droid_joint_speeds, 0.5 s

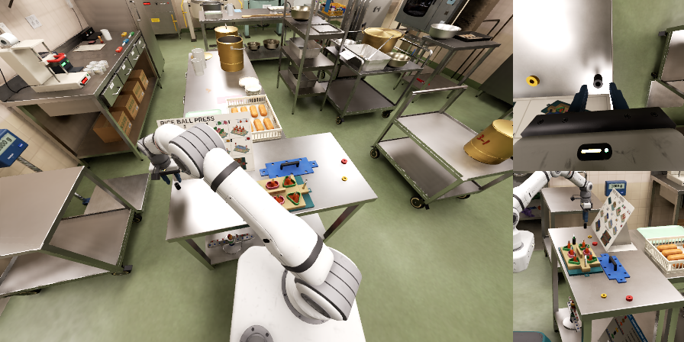R joints -55 58 66 0 57 41, 454 564 66, 0 0 -100, -25 97 0, 40. Torso joints 560. Camera -1 154 735, 62 3 -78, 5 -100 0

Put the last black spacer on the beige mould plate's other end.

[0.00, 0.03, -0.01, 0.00, -0.02, 0.00, 0.63, 0.000]
